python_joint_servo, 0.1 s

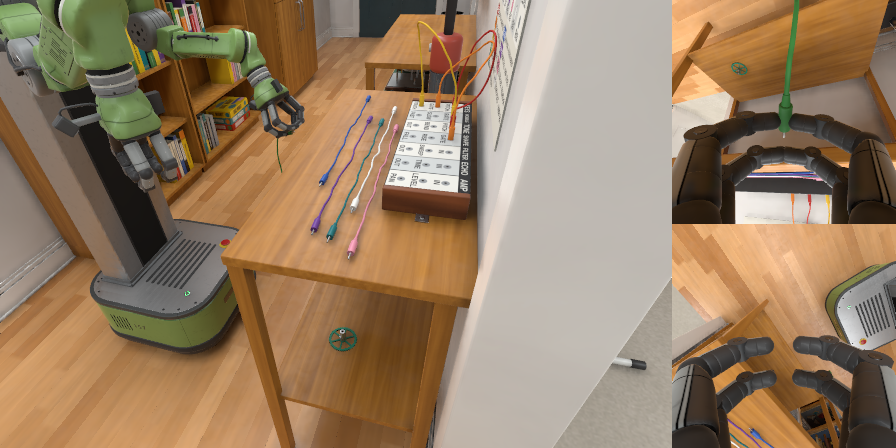R joints 26 -15 61 71 107 163 -69, 433 -367 861, 0 0 -100, -87 50 0, 16, tips 19 -16 130, 18 16 131, -18 15 131, -18 -16 131. L joints -10 -39 49 82 25 -65 -85, 483 103 738, 57 -20 -80, 34 94 0, 6, tips 18 11 131, 18 -11 130, -18 -5 130, -18 6 129. Torso joints 668. Base. Camera 885 -800 1183, -25 75 -61, 96 28 -4
right.servo_j([0.449, -0.258, 1.071, 1.244, 1.862, 2.846, -1.208])
right.gripper.move(0.016)
right.move_thumb(0.019, -0.016, 0.130)
right.move_index(0.018, 0.016, 0.131)
right.move_middle(-0.018, 0.015, 0.131)
right.move_ring(-0.018, -0.016, 0.131)
left.servo_j([-0.166, -0.689, 0.858, 1.436, 0.440, -1.138, -1.479])
left.gripper.move(0.006)
left.move_thumb(0.018, 0.011, 0.131)
left.move_index(0.018, -0.011, 0.130)
left.move_middle(-0.018, -0.005, 0.130)
left.move_ring(-0.018, 0.006, 0.129)
torso.move(0.668)
base.move(0.000, 0.000, 0.000)

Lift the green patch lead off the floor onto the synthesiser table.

right.servo_j([0.449, -0.258, 1.073, 1.242, 1.861, 2.846, -1.209])
right.move_index(0.018, 0.016, 0.130)
right.move_middle(-0.018, 0.016, 0.131)
right.move_ring(-0.018, -0.015, 0.131)
left.servo_j([-0.166, -0.689, 0.859, 1.436, 0.440, -1.139, -1.477])
left.gripper.move(0.000)
left.move_thumb(0.018, 0.003, 0.126)
left.move_index(0.020, 0.003, 0.121)
left.move_middle(-0.018, 0.006, 0.122)
left.move_ring(-0.018, -0.005, 0.122)
